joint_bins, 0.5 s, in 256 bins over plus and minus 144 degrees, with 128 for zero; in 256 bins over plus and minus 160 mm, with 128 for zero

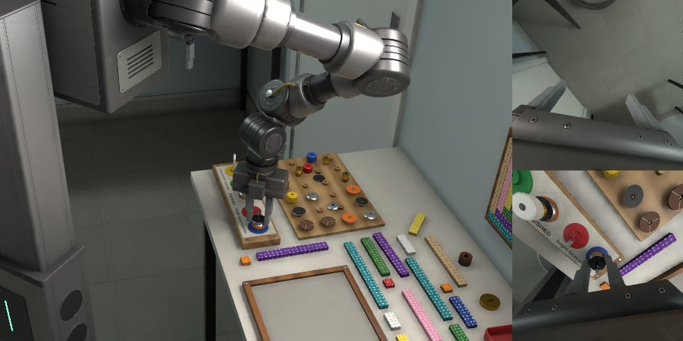R joints 62 43 -123 117 -47 -40 -41, 282 -291 55, 0 0 -100, 25 -97 0, 28. L joints 38 -6 -6 64 -3 -103 11, 633 172 170, 0 0 -100, 0 100 0, 110. Torso joints 890. Camera -801 -832 1010, 73 37 -57, 48 -88 3

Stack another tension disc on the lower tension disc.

128 128 128 128 128 128 128 101 128 128 128 128 128 128 128 255 128
